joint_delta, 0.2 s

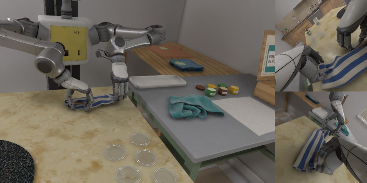R joints 92 55 -85 99 116 -46 -26, 659 -82 776, 0 1 -100, 18 98 0, 32, tips 15 26 134, 25 74 135, 7 74 136, -11 75 131. L joints 89 54 -83 118 57 -71 82, 660 85 808, 0 0 -100, -99 15 0, 35, tips 15 -26 134, 25 -76 135, 7 -77 135, -11 -78 131. Torso joints 465. Base. Camera 1417 -284 1245, -76 48 -44, 48 87 13

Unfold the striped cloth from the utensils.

R500498498502497502504491t501504500i500495500m500494500r500495500 L500500500499500500500492t501496500i500505500m500504500r500504500 B500500500
